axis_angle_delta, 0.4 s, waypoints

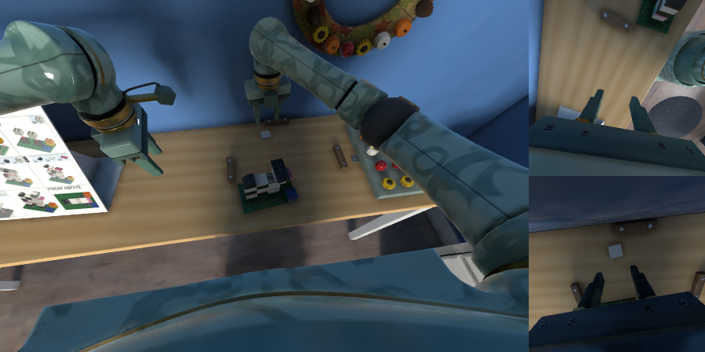R 591 -73 99, -2 0 -100, 13 -99 0, 47. L 421 195 181, 0 0 -100, -99 -16 0, 47. Base. Camera 167 -8 528, 47 -6 -88, -13 -99 0

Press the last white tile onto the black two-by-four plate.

right position: 1.8 0.0 -3.8; rotation: -0.08 -0.90 -0.43 1.2
left position: 0.0 0.0 0.0
base: 0.0 0.0 0.0
